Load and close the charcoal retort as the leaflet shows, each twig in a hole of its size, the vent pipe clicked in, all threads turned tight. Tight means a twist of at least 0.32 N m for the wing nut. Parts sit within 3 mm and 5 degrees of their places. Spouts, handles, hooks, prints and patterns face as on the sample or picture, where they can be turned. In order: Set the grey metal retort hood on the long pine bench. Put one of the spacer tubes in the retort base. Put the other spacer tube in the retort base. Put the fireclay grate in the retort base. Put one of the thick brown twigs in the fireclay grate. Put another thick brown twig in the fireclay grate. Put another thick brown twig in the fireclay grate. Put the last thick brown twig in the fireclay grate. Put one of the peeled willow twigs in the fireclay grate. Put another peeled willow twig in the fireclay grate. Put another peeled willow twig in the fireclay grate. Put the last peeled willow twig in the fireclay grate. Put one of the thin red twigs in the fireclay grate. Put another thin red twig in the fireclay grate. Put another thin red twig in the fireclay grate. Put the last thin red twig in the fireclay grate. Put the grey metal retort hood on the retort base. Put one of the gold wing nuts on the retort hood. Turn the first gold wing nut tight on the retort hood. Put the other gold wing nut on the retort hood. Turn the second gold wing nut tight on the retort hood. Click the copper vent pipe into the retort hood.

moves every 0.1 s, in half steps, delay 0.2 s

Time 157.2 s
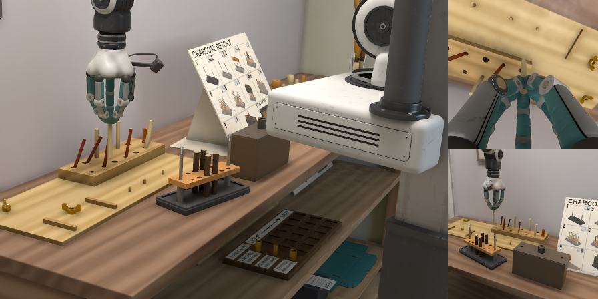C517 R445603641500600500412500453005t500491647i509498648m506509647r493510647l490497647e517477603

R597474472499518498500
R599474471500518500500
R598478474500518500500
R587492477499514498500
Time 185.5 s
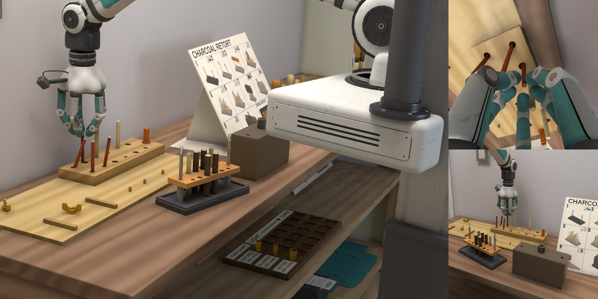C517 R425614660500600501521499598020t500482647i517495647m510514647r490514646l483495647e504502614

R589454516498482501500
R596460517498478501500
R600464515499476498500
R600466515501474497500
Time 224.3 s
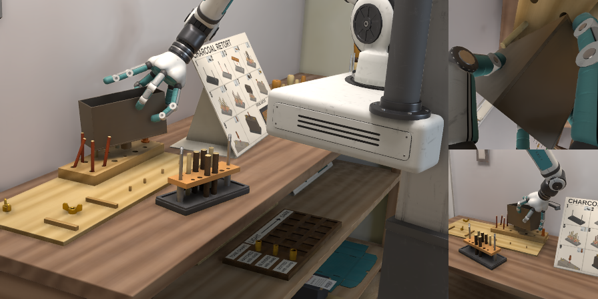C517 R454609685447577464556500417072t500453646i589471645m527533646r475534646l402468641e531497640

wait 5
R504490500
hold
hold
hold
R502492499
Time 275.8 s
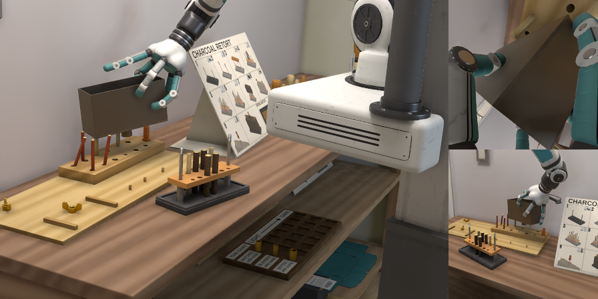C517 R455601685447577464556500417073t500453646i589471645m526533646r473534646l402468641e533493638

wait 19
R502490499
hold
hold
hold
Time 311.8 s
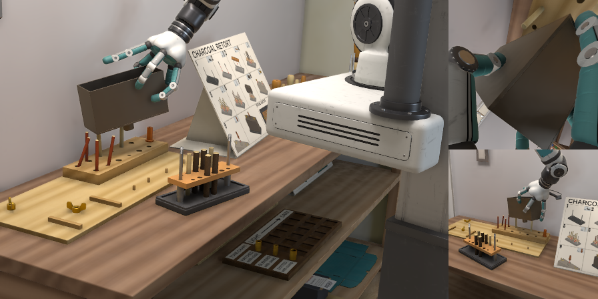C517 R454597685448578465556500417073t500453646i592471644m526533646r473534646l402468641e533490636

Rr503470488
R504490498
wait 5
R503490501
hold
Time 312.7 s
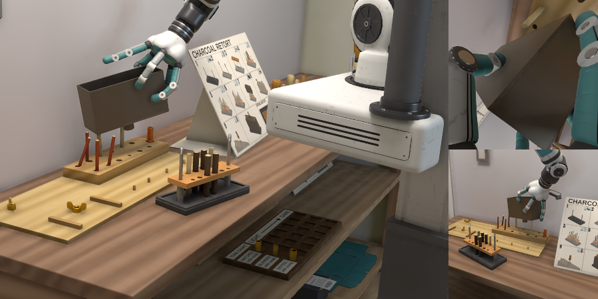C517 R454596685448578465556500417073t500453646i592471644m527533646r473534646l402468641e533490636

hold
Rm499479495
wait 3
R504490498
hold
hold
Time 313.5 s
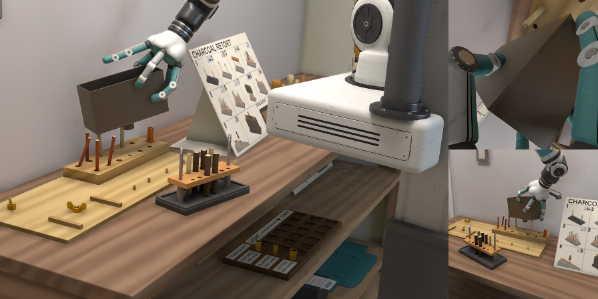C517 R454596685448578465556500417073t500453646i592471644m527533646r473534646l402468641e533490636

hold
hold
hold
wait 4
R503490501
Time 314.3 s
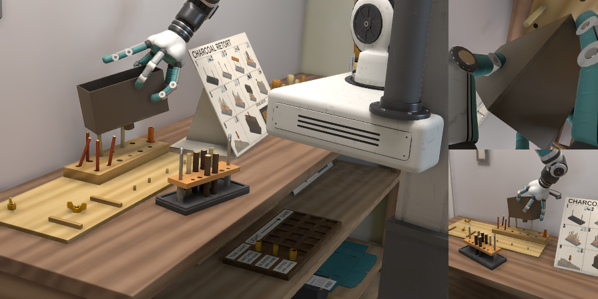C517 R454596685448578465556500417073t500453646i592471644m527533646r473534646l402468641e533490636

hold
hold
Rm498479494r504469487
hold
R504490498
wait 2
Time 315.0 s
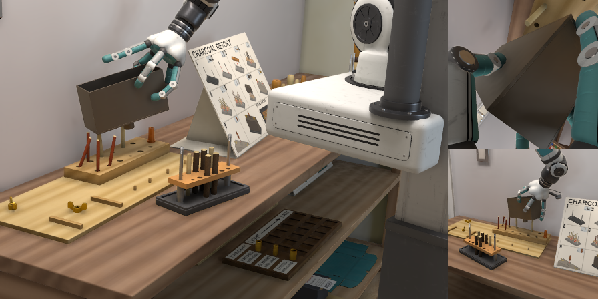C517 R454596685448578465556500417073t500453646i592471644m527533646r473534646l402468641e533490636

hold
hold
hold
hold
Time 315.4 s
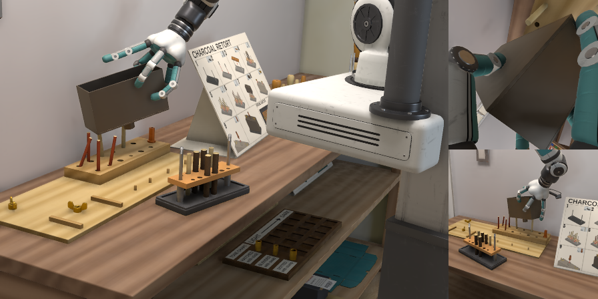C517 R454596685448578465556500417073t500453646i592471644m526533646r473534646l402468641e533490636

hold
hold
hold
hold
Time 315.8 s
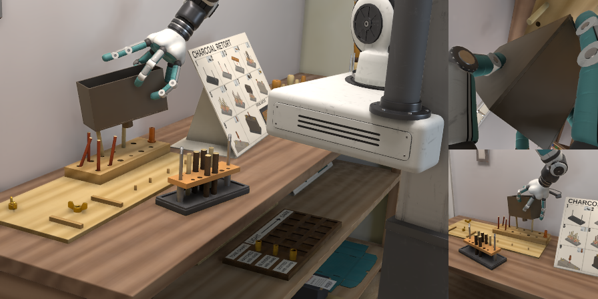C517 R454595685447577465556500417073t500453646i592471644m526534646r473534646l402468641e533490636

hold
hold
hold
R502496499
hold
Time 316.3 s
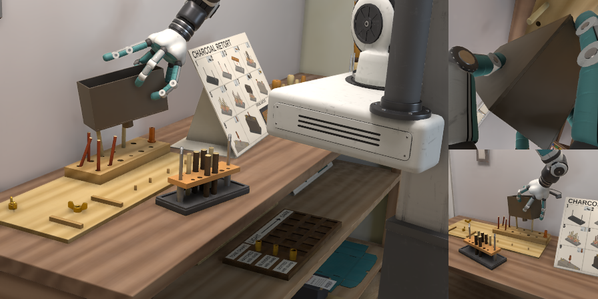C517 R454595685447577464556500417073t500453646i592471644m526534646r473534646l402468641e534490636

hold
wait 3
R502494499
hold
hold
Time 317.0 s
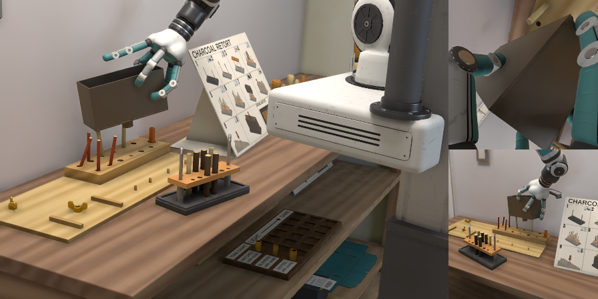C517 R454595685447577464556500417073t500453646i592471644m526534646r473534646l402468641e533490636

hold
Rr505470488
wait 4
R501496497
hold
R502494499
hold
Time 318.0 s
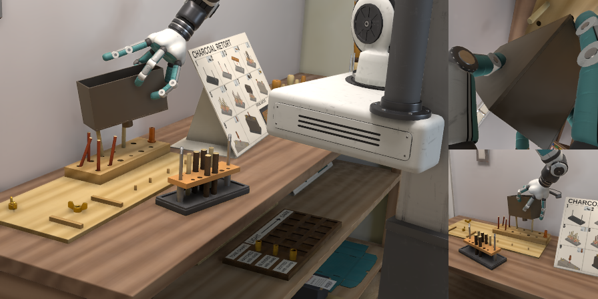C517 R454595685447577464556500417073t500453646i592471644m526534646r473534646l402468641e533490636

hold
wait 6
R501494497
hold
hold
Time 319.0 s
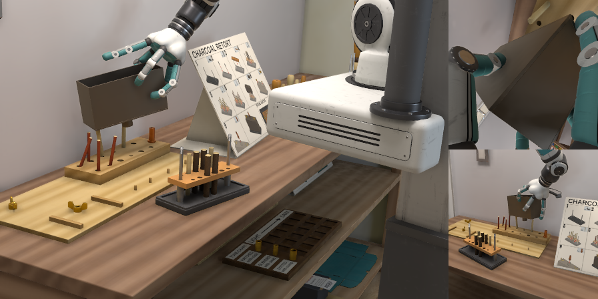C517 R454595685447577464556500417073t500453646i592471644m526534646r473534646l402468641e533490636

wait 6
Rm497479494r506470488
hold
hold
R502494499
hold
hold
hold
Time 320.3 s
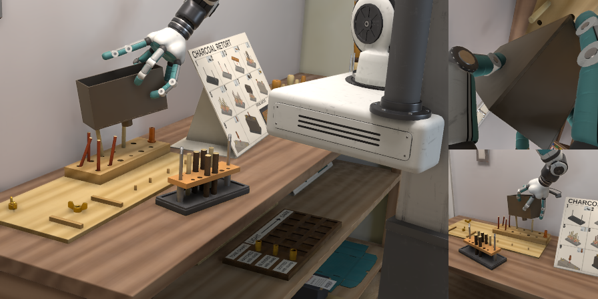C517 R454594685447577464556500417073t500453646i592471644m526534646r473534646l402468641e533489636

hold
hold
hold
hold
hold
hold
hold
R501494497
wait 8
R510502498497506504500
R518508496496510506500
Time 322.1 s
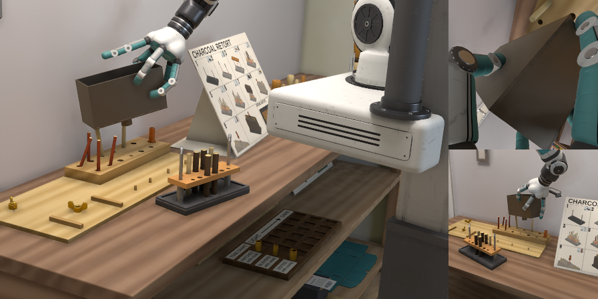C517 R453594684447577464556500417073t500453646i592471644m526534646r473534646l402468641e533489635

R522512496496512511500
R524512495494516511500
R526516494493516512500
R526516494491516513500
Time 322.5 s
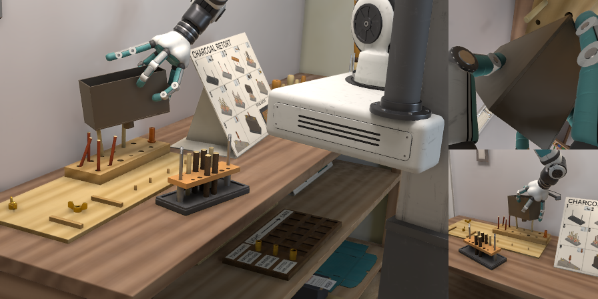C517 R456596684442574466550500414073t500453646i592471644m526534646r473534646l402468641e535488636

R524516495490514511500
R524514495492514511500
R524508491494510507500
R525502486
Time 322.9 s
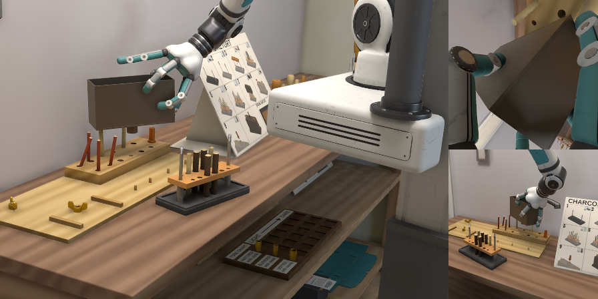C517 R461600683432567469540498408073t500453646i592471644m526534646r473534646l402468641e539488637

R525496484499502503500
R527496483501502502500
R532496483500502500500
R531498481500502500500
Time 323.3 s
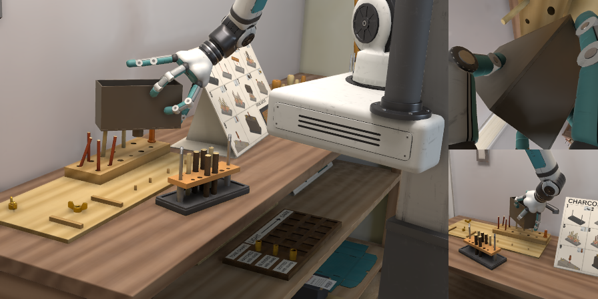C517 R466601681428564471535497406073t500453646i592471644m526534646r473534646l402468641e542486637

R528496485
R523496487r507470488
R517496490498502501500
R512498492
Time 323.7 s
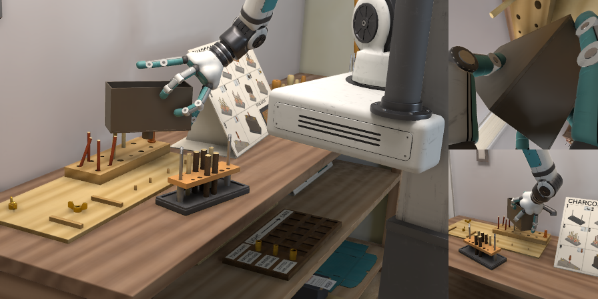C517 R472601678428564473533498406073t500453646i592471644m526534646r473534646l402468641e545482636

R511496495
R509496496
hold
R500498500
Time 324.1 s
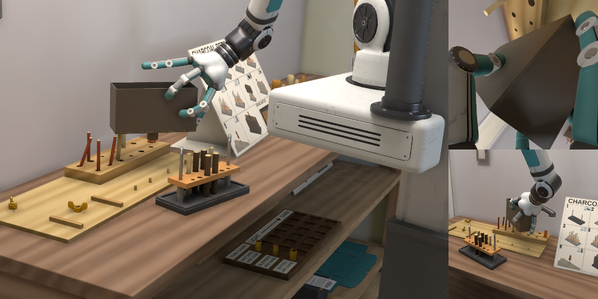C517 R474601676428564473532497405073t500453646i592471644m526534646r473534646l402468641e546481635

R498498501
R498496501501500502500
hold
hold
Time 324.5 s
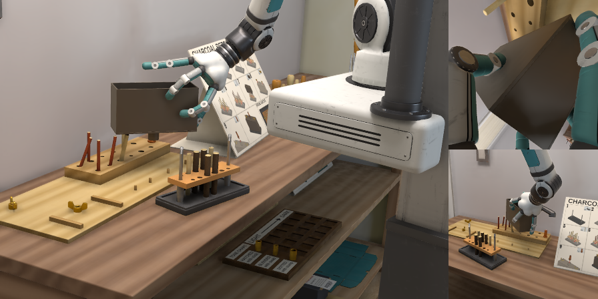C517 R475601676428564473533497405073t500453646i592471644m526534646r473534646l402468641e546481635

hold
R502490499
R503482501
R501480513501506502500
R501486526501512502500
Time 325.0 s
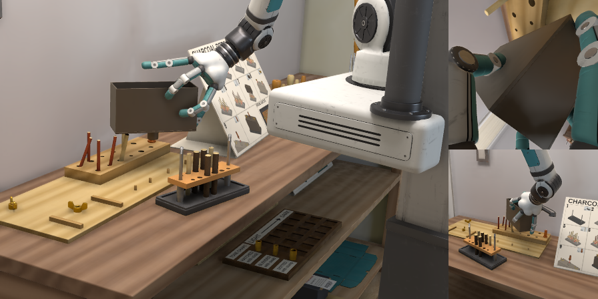C517 R474601676428564473532497405073t500453646i592471644m526534646r473534646l402468641e546481635

R501490546500520500500
R501494559500526500500
R501494559501526502500
R503496549499522503500
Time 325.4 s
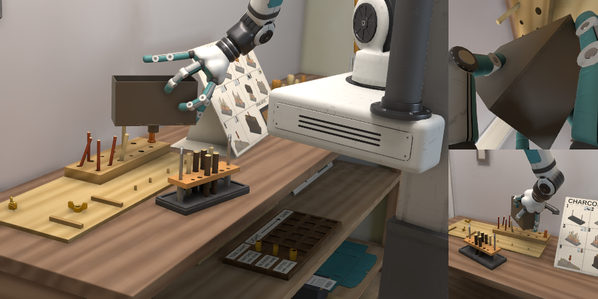C517 R474598682426564480524497403073t500453646i592471644m526534646r473534646l402468641e547480635

R504500531499514503500
R502506514500508500500
R502504504
hold
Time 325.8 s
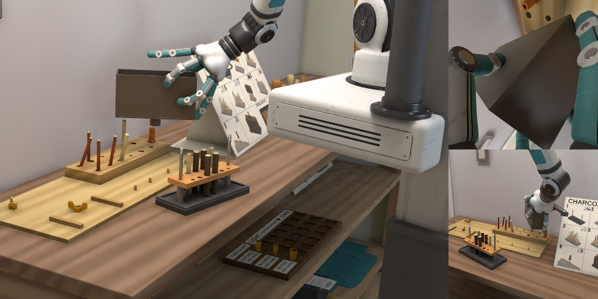C517 R474598693423563491509497400073t500453646i592471644m526534646r473534646l402468641e548482637

R502496499501500502500
hold
R501498497
R501502497501500502500
R501508497
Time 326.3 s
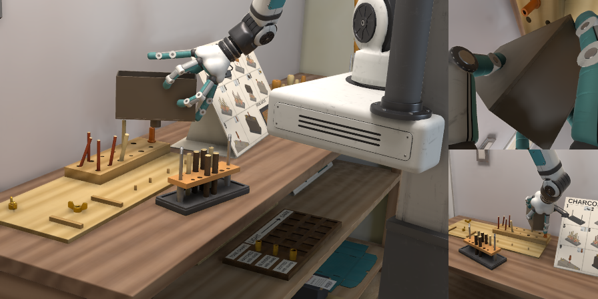C517 R474599694423564493507497400073t500453646i592471644m526534646r473534646l402468641e548482637

R502510499501500502500
R502510499
R502508499501500502500
R502506499
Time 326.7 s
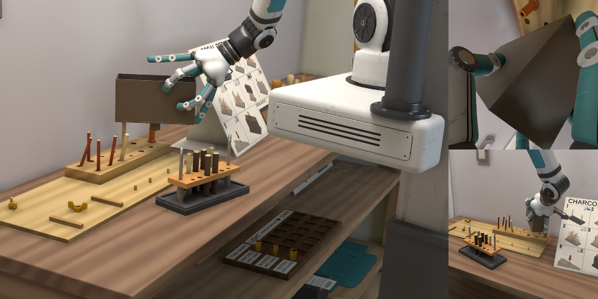C517 R474602694423564493507497400073t500453646i592471644m526534646r473534646l402468641e547483638

R502506499
R501506497
hold
R499502498
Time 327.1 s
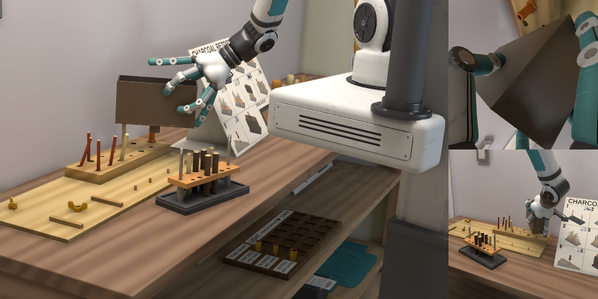C517 R474603694423563493507498400073t500453646i591471644m526534646r473534646l402468641e547485639

hold
hold
R497498499
R497496499
R498496496
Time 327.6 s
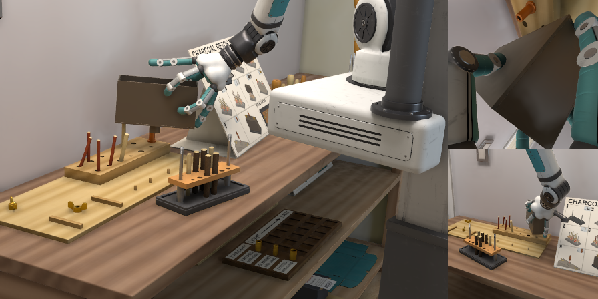C517 R475604694422563493507498400073t500453646i591471645m526534646r473534645l402468641e547485639

hold
R501498497
hold
hold
